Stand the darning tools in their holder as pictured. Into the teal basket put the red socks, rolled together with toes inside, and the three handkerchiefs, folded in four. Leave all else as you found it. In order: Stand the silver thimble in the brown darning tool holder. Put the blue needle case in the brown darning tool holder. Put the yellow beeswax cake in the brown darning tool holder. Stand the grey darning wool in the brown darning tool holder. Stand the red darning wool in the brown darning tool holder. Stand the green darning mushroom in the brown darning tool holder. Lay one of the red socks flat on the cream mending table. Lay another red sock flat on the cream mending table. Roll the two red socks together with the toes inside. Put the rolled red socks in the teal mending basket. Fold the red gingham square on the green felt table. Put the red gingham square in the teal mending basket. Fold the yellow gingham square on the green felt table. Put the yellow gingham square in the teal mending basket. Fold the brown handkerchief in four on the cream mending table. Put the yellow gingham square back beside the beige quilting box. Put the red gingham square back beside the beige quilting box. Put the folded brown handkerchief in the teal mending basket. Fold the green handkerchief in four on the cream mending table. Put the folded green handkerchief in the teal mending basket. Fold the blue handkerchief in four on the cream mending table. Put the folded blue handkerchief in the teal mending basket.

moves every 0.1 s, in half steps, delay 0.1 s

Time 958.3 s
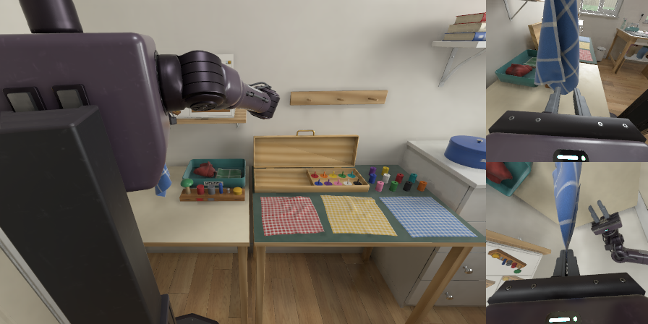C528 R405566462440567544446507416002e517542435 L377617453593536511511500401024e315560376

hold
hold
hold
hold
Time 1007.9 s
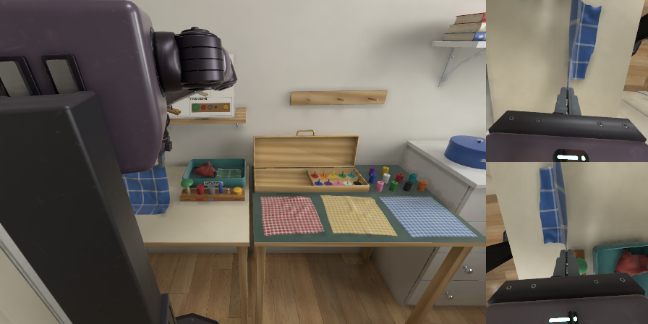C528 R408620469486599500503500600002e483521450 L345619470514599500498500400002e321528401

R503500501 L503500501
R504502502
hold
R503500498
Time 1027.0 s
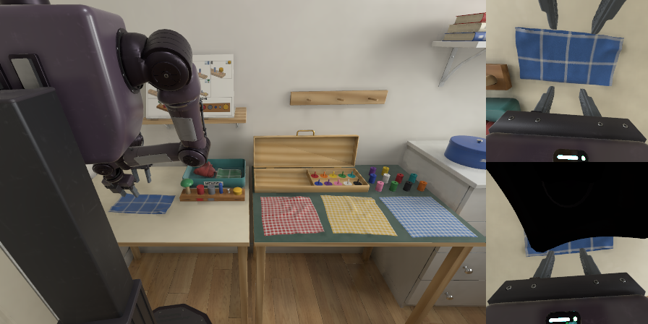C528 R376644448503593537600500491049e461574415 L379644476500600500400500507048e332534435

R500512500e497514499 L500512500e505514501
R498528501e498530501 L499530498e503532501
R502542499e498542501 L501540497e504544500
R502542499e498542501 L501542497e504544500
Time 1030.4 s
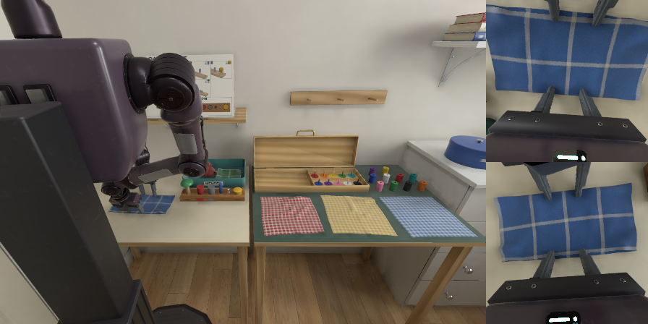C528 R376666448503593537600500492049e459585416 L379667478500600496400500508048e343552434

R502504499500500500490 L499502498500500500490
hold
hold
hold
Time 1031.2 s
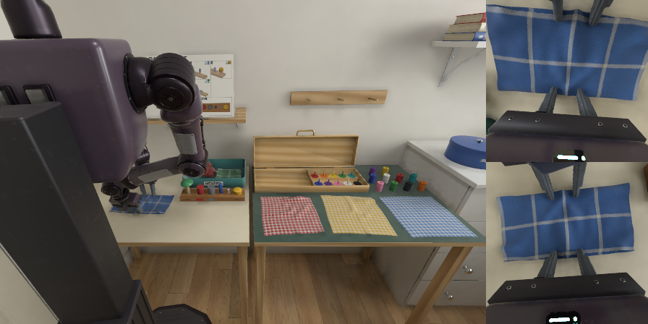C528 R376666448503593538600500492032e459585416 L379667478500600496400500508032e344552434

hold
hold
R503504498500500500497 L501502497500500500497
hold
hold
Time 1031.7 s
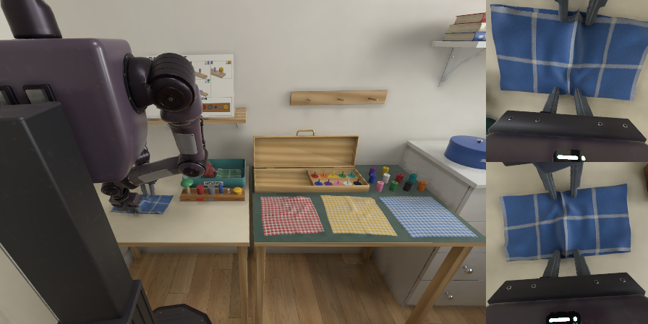C528 R376666448503593538600500492026e459584416 L380667478500600496400500508029e344552434

hold
hold
hold
R503504498499500498490 L498502497500500500490
hold
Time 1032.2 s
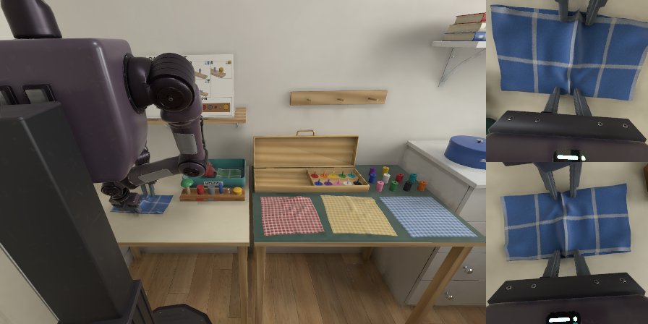C528 R376666448503593538600500492026e459584416 L380667478500600496400500508020e344552434

R503504498500500500500 L501502497
hold
hold
hold
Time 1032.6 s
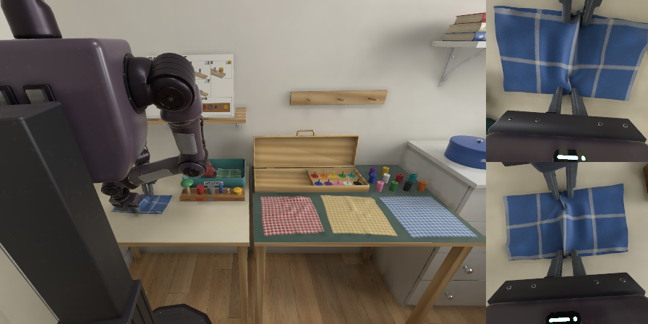C528 R376666448503593538600500492016e459584416 L379667478500600496400500508016e344552434

R502504499500500500492 L501502497502500499492
hold
R502504496499500498497
hold
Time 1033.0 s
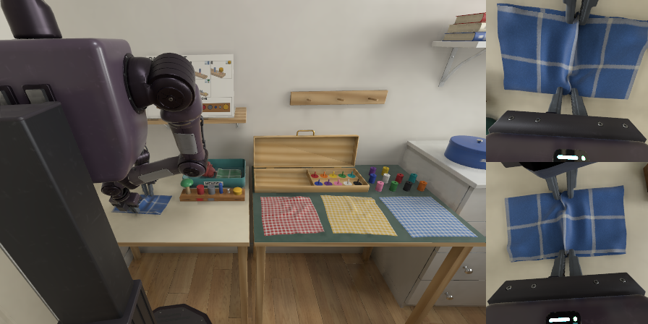C528 R376666448503593538600500492003e459584416 L380667478500600497400500508016e343552434

R503502498500500500505
L498502497501500502497
R502504499500500500495
hold
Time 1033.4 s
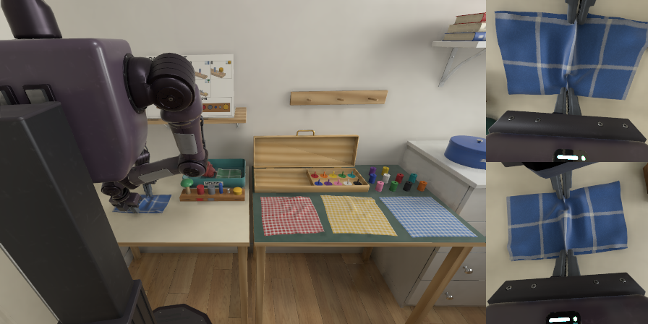C528 R376666448503593538600500492006e459585416 L380667478500600497400500508002e343552434

hold
hold
hold
R503502498
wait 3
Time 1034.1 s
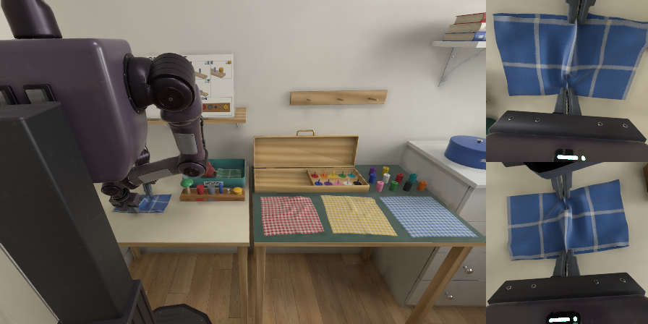C528 R376666448503593538600500492002e459585416 L380667478500600497400500508002e343552434

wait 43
L499500498
R503496498 L499496498
R503492498 L499490498
R502488499 L501486497
R501488497 L500486496
hold
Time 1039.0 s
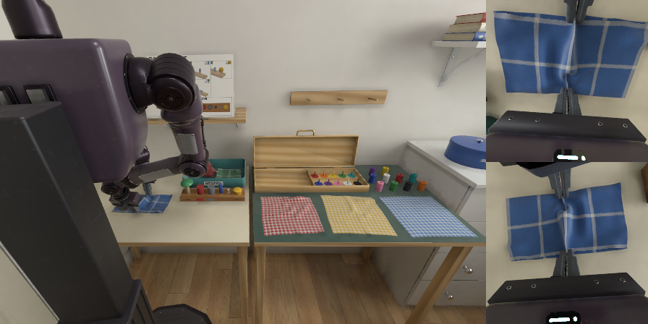C528 R376665448503593538600500492002e459585416 L379666478500600497400500508002e342551434

hold
hold
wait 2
R499500498
hold
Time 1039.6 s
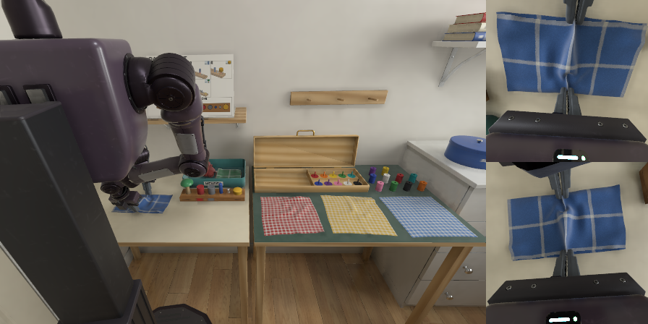C528 R376664448503593538600500492002e460585416 L379665478500600497400500508002e341551434

hold
hold
R500494500e496494505 L500494500
R502480499e496480505 L500482500e510484501
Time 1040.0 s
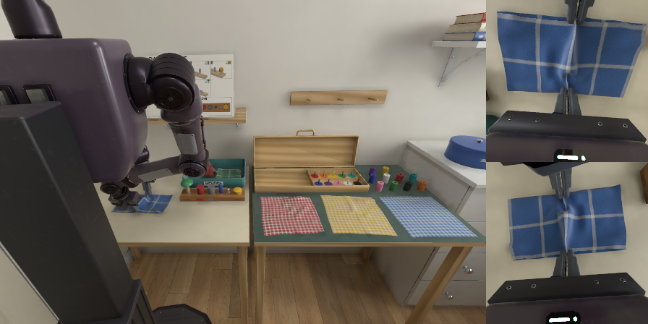C528 R376664448503593538600500492002e459585416 L379665478500600497400500508002e341551434

R502466499e497466502 L501466497e510468501
R501460497e497458499 L502458496e509460499
R501464497e497462499 L500462496e509466499
R501476497e497476499 L500474496e509478499
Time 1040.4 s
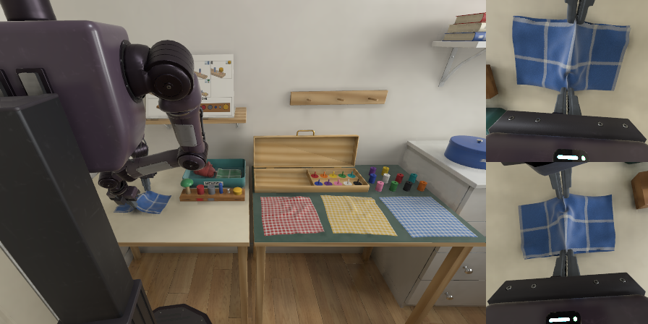C528 R376657448503593538600500492002e459578416 L379658479500600497400500508002e341545435

Re497492499 L501490497
hold
hold
hold
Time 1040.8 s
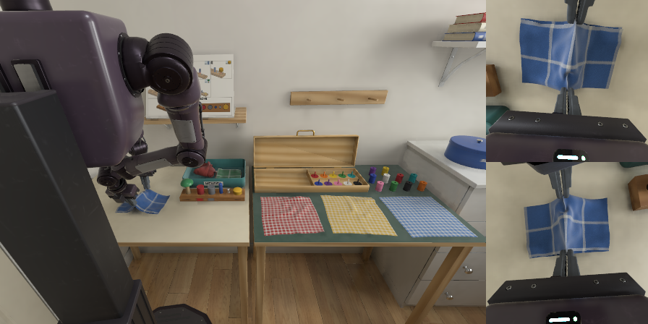C528 R376655448503593538600500492002e459575416 L379656478500600497400500508002e341542434

hold
hold
R503474498 L499474498499500498500
R503450498 L499450498
R502442499 L496440498498500501500
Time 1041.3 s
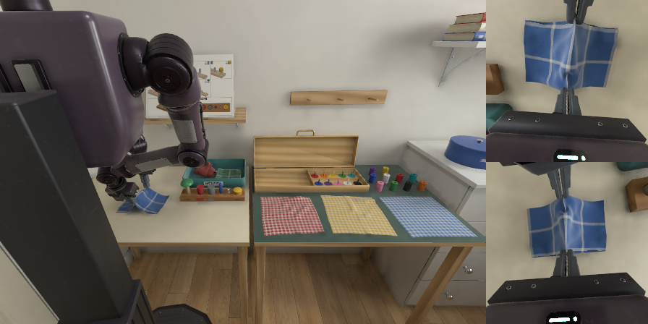C528 R376651448503593538600500492002e460575416 L379652479500600497400501508002e340540435

R501444497499498498500 L500442496
R505444497499496498500 L501444497500496500500
R511446496499492498500 L501446497499490498500
R521452497501484497500 L501452495499482498500
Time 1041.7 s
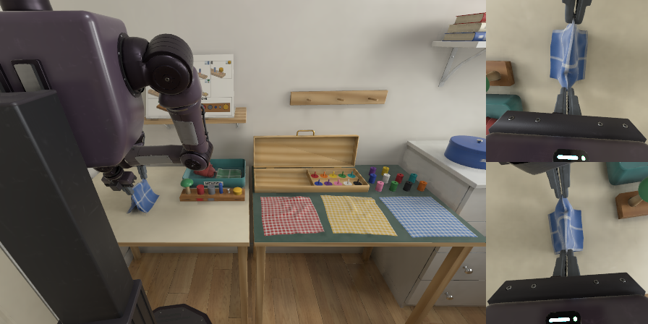C528 R377639448502593537600500494002e463577413 L379640478500600496400501506002e333534436

R530460496502476496500 L503460494500474496500
R535470493500472496500 L501470490500470496500
R536478495500470496500 L503478489500468496500
R536484495500470496500 L505482488500468496500
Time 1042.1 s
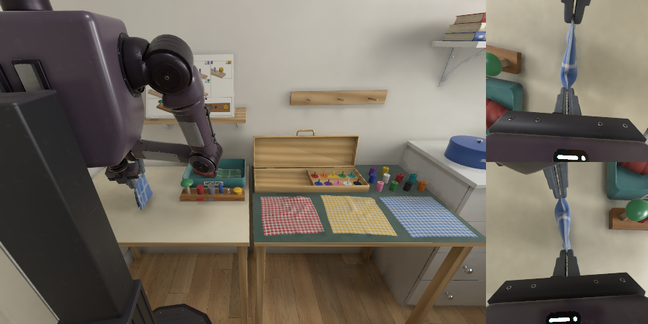C528 R384631447498593537599497513002e471577410 L379632477504600497401504486002e327531435

R536484498499470494500 L502484487500468496500
R536488498498472492500 L504486486500468496500
R534490499496470493500 L504488484499468494500
R534490499496470493500 L503490485499468494500
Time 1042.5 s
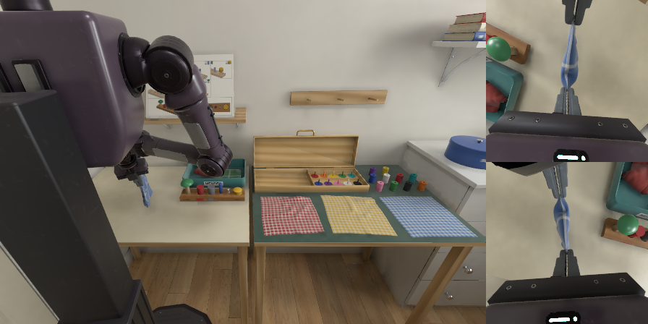C528 R391628447494594535593493535002e479578405 L380629475508600498408507462002e322532433

R534490499496470493500 L503490485499470494500
R533492501498470492500e499508470 L506492483499470494500
R532494502498470492500 L506492483499468494500
R531494505498472492500 L508494482501468495500
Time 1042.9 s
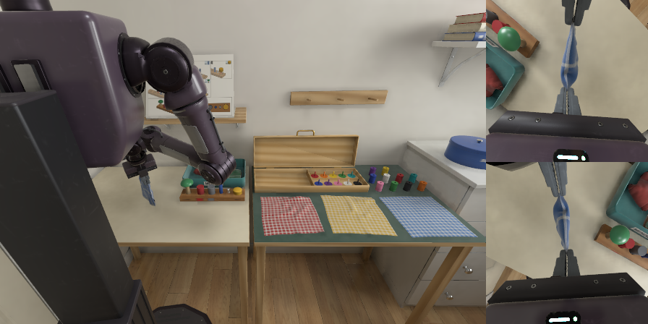C528 R399626447491595531582490556002e481579397 L381627471513599499420511441002e317534430

R530494503498472492500 L505494481501468495500
R530494503499470491500 L507494480501468495500
R530494503500470493500 L507494480501468495500
R531496505500470493500 L510494478501468495500
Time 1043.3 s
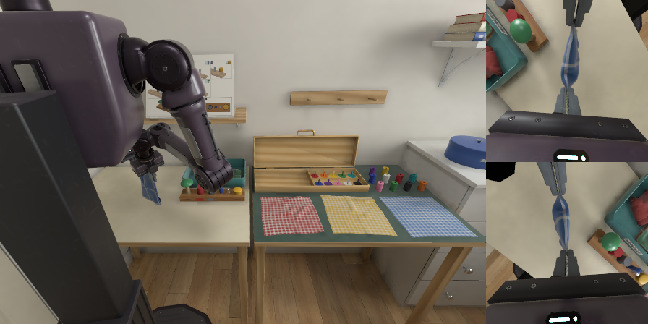C528 R405625448490596527566486573002e479581390 L382626468517598504437514423002e312537426

R529496506502470492500 L510494478501468495500
R527496507502470492500e482504473 L510496478501468495500
R527496507499470491500e472508465 L512496477501468495500
R525496506502470492500e479504475 L512496477503468494500
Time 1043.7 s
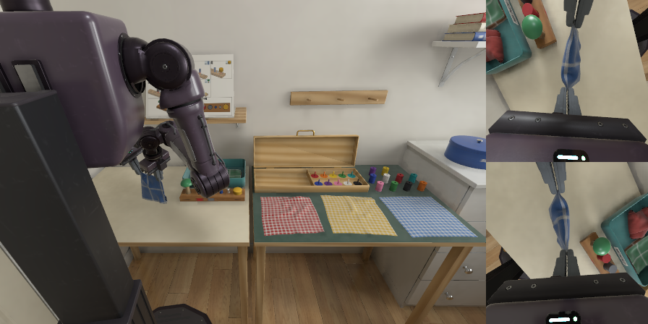C528 R411625450489596525547483587002e477582384 L384625463520598510459517411002e308539421

R523496507504470491500e490502487 L514496476504468495500
R523498507503470494500e491502489 L515496477502470496500
R524496509503470494500e491500493 L517496478504470495500
R524498509503470494500e492500502 L516498476505468497500
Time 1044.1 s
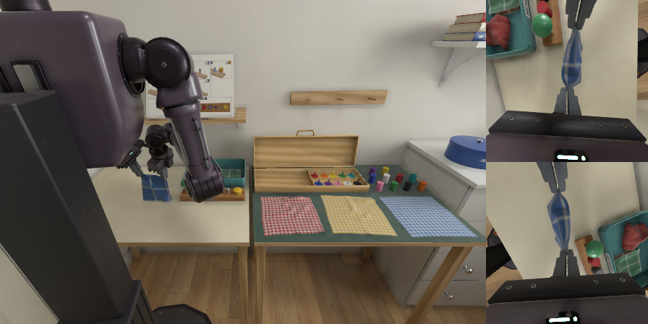C528 R416624452489596525525479595002e474582380 L387624459520596517482521404002e306542418

R522498510504470495500e494502510 L515498475503468498500
R519498509505470497500e510500517 L518498475503468498500e510512501
R518498508503470498500e529496522 L521498476504468500500
R519498509504470500500e545490525 L521496476505468501500
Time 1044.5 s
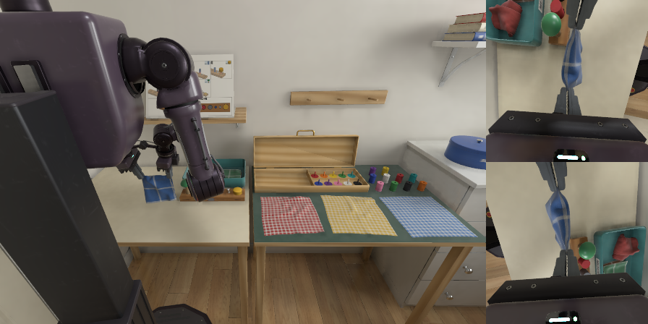C528 R421624454486596525501475597002e475582381 L390624454517595525506524403002e307545416

R519498509505470501500e548488523 L521498473505468501500
R517498509505468501500e547486521 L522500475505468501500
R514498508505468501500e550482526 L522498475504468502500
R512498509504470502500e556476532 L522498475504468502500
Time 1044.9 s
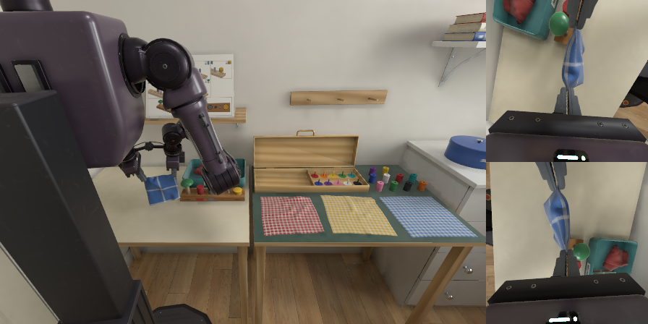C528 R425623457480595524479472594002e485580385 L395624449509594532529528409002e313550417

R511498507504472502500e553474531 L522500478504470502500e552520513
R506498503503482501500e532484518 L513500487503482501500e533508513
L504498495
R498498497 L496498498500498500500
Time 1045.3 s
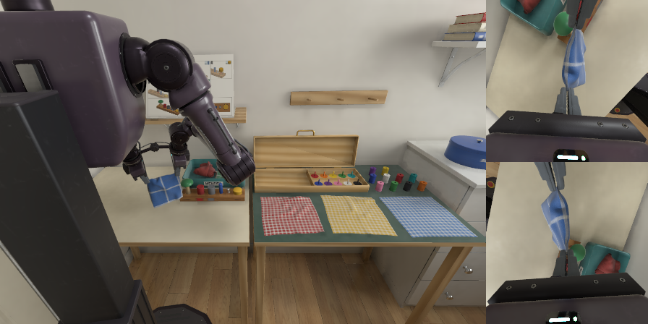C528 R427624458475594522464470588002e495575390 L399624446502594535544530416002e323555420

R496498498500500500500
hold
hold
B501499496
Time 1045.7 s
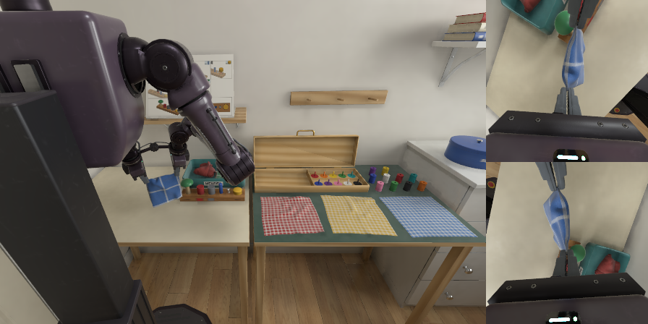C528 R426623458475594522464470588002e495575390 L399624445502594534545530416002e323555420

B504495486
B508489470
B512483455
R508502502 B515479444
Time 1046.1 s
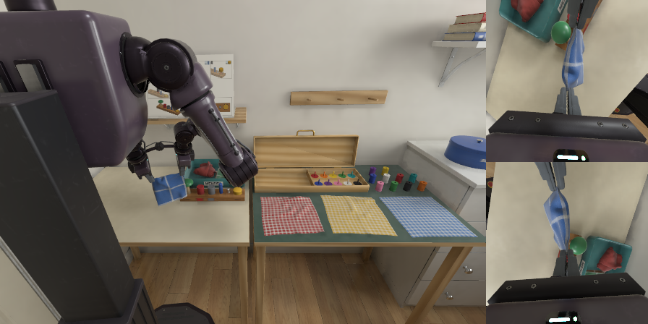C528 R435623459477594524469470590002e498575388 L406624448505594534540530413002e328555426

B516476436
B517474431
B517474431
B516476435
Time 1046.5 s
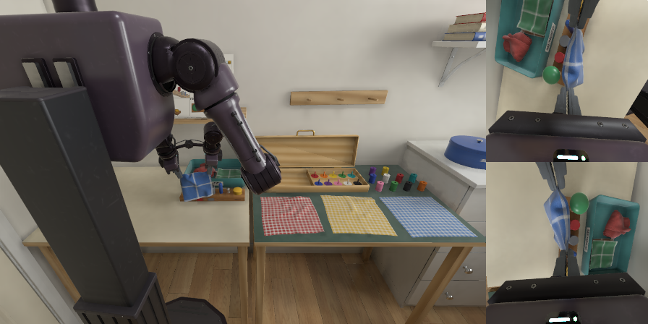C528 R466624461482594528488470595002e512575379 L435624456511594533521530407002e352555448

B514479442
B512483453
B509488467
B505493482
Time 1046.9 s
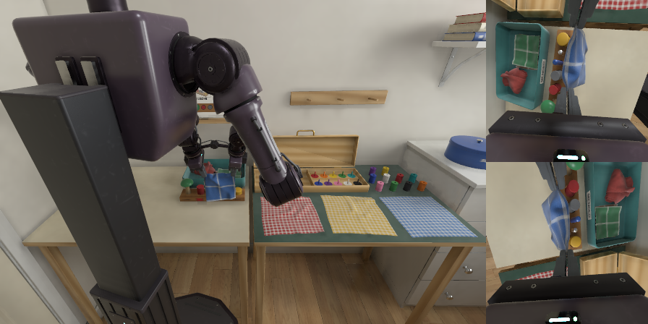C528 R490624457486594531504470595002e523575367 L459624456516594531506530405002e377555464

hold
L494498497
hold
hold
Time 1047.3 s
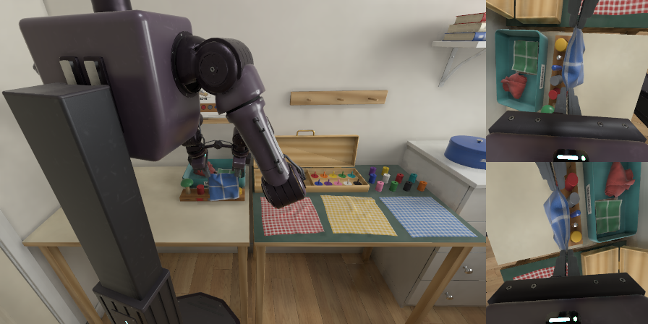C528 R492623456487594531505470595002e525575365 L461624456517594530504530405002e382555466

hold
hold
hold
hold
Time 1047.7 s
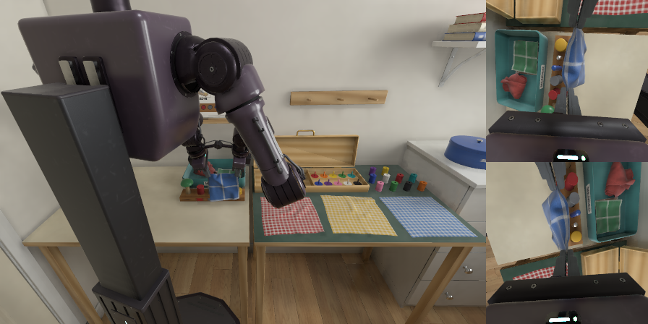C528 R492624456487594531505470595002e525575365 L462624456517594530504530405002e382555466

hold
hold
hold
hold
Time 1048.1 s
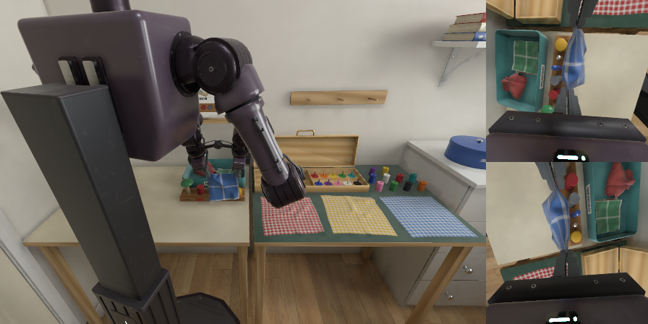C528 R492623456487594531505470595002e525575365 L461624456517594530504530405002e382555466

hold
hold
hold
hold
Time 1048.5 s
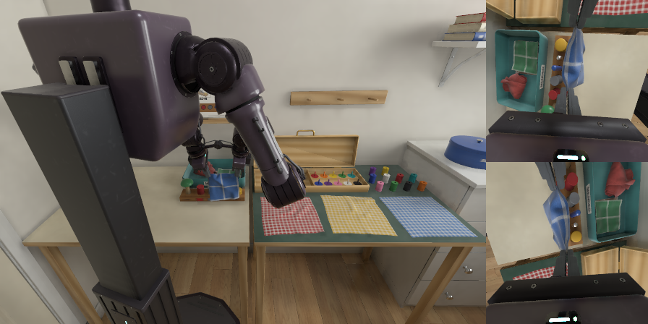C528 R492624456487594531505470595002e525575365 L462624456517594530504530405002e382555466

hold
hold
hold
hold
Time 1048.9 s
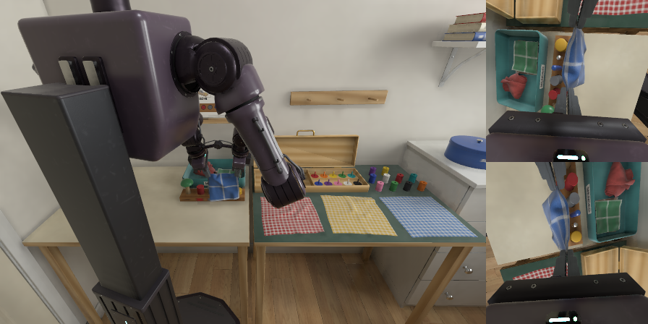C528 R492624456487594531505470595002e525575365 L462624456517594530504530405002e382555466

hold
R498494501 L498494501
R496472514507502500500e521490516 L496472514507500500500e516468523
R494450529516504500500e541480522 L497450530515500498500e535422551
R496450544521504499500e541478522 L498450548521498499500e539408554
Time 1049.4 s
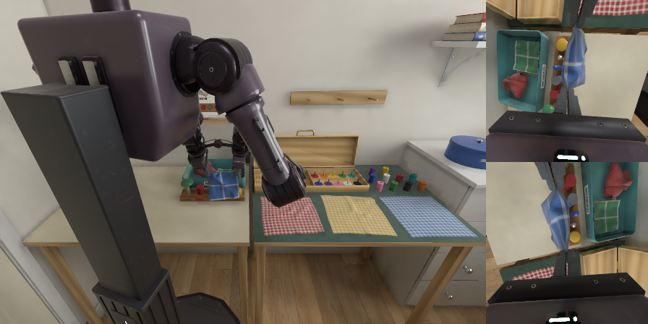C528 R492621457487594533506468594002e527574366 L461622458517593532504532405002e384552468

R497462558521502499500e520488518 L498462559522496501500e532420539
R498474568521502499500 L497476567521496499500e517436525
R499486573521504499500 L496488572519496500500e500460516
R497494574521504499500 L497496574519496500500
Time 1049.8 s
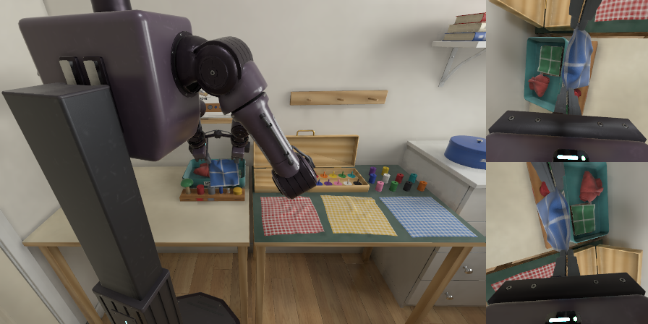C528 R492613470489588546508454589002e532572370 L462613470517587547507546412002e390535477

R497500574521502499500 L499502573518496499500
R500506572519502500500 L499506573518498499500
R502510571519502500500 L499510573516498500500
R499514570516502500500 L499512570513498499500e496478505
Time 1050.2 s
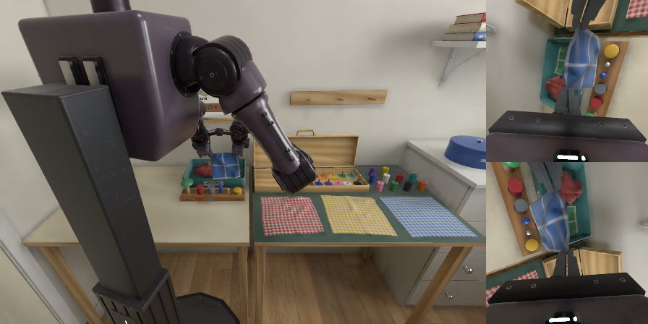C528 R492613486490581558510443581002e533571375 L461614487515580558509558419002e388532478

R498512564513502499500 L500512563513498499500e502476508
R499506538509502499500 L499506538
R499502510
R498500497 L498496497
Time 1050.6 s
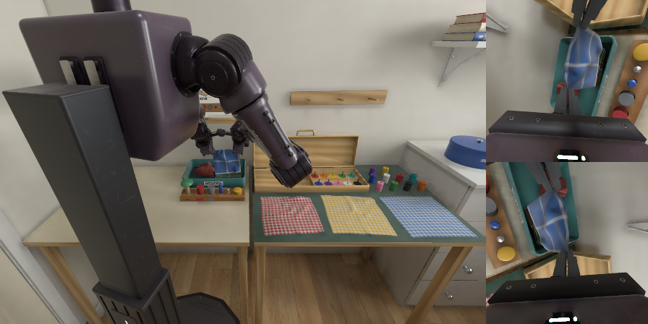C528 R492616500491575565510435576002e532571381 L462617500514574565510565424002e387528479

hold
hold
hold
hold
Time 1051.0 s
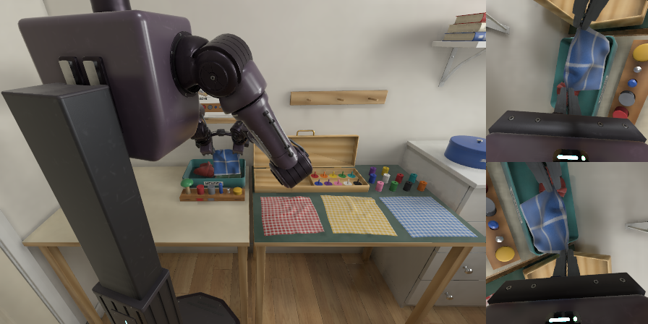C528 R492616499491575566511435575002e532571381 L462616500514574565510565424002e387528479

R497500499
hold
hold
hold
